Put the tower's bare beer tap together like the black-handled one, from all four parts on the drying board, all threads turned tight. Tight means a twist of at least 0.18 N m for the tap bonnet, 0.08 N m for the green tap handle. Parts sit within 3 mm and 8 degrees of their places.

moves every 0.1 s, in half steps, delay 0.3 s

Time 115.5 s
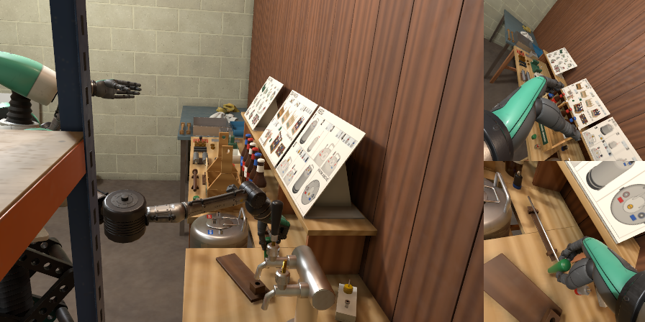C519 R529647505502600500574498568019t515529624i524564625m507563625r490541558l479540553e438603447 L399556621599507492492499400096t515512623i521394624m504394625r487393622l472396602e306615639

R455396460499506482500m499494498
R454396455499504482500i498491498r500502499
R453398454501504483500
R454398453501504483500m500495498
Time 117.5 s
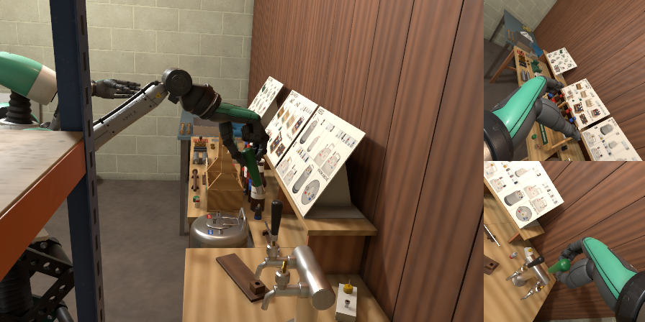C519 R508564443534594493585473546019t515529624i524564626m506562625r490543556l478541551e407574419 L399556621599507492492499400096t515512623i521394624m504394625r487393622l472396602e306615639

R536536465504506516500
R533532467504506513500
R527526476504504510500
R519522482502504509500
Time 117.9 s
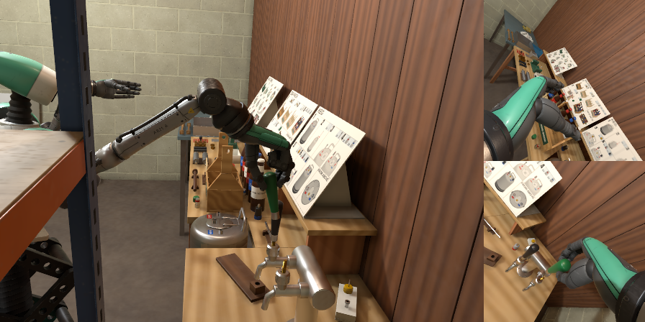C519 R519572433518598496590485541019t515529624i524564625m506562625r490543556l478541551e419573427 L399556621599507492492499400096t515512623i521394624m504394625r487393622l472396602e306615639

R516520485501504507500
R513520485501504507500
R511518482501504507500t502509497i499493498m500498499
R512516486500502506500
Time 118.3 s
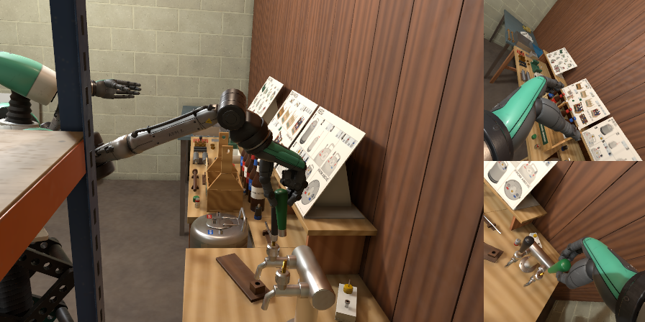C519 R524578428509600498592492538019t515529624i524564625m506562625r490543556l478541551e425566435 L399556621599507492492499400096t515512623i521394624m504394625r487393622l472396602e306615639

R509514495e543504556
R504508502500500503500t501510498e524506532
hold
hold
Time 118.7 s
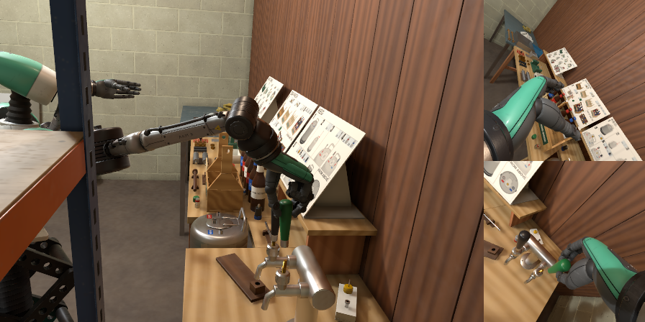C519 R527583426504600499593496536019t515529624i524564625m506562625r490543556l478541551e432565445 L399556621599507492492499400096t515512623i521394624m504394625r487393622l472396602e306615639

hold
hold
hold
hold
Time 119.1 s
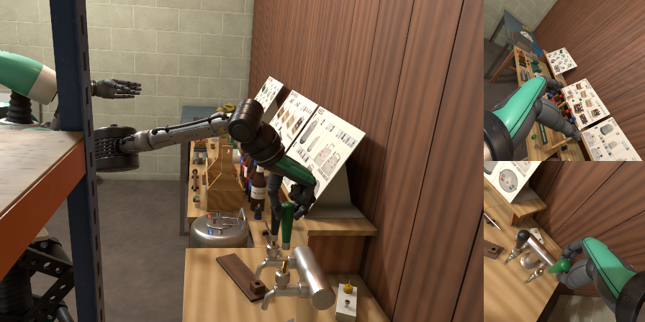C519 R528584426503600499593497537019t515529624i524564625m506562625r490543556l478541551e435565449 L399556621599507492492499400096t515512623i521394624m504394625r487393622l472396602e306615639

hold
hold
R500498500
hold
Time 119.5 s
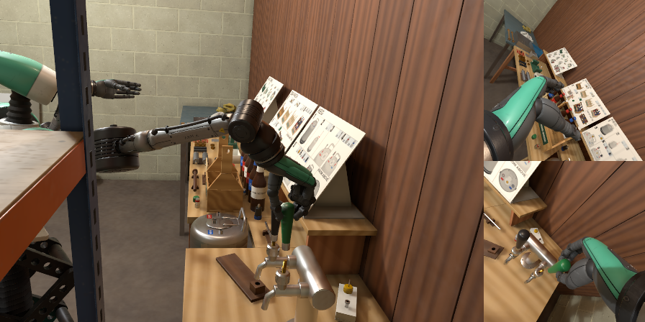C519 R528584426503600499593498537019t515529624i524564625m506562625r490543556l478541551e435565449 L399556621599507492492499400096t515512623i521394624m504394625r487393622l472396602e306615639

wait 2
R499498501e492498488
R497500503e479498471 B501498500
R494500505 B501496500
R491502505 B502494500
